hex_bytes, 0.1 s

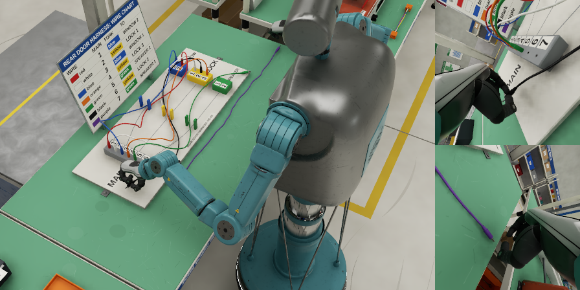R 254 1410 1751, 14 93 34, -88 -4 48, 6, tips 17 32 106, 18 62 108, 7 44 74. L -299 1406 1005, -29 94 -17, 79 14 -60, 0, tips 18 -35 106, 19 -55 108, 6 -44 64. Base. Camera 1443, -1 77 64, 100 1 0

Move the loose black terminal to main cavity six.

800800800800800800F148008008008008008008008008008307DC7CF82A87F76EFFF800800800800800800800800800800800800
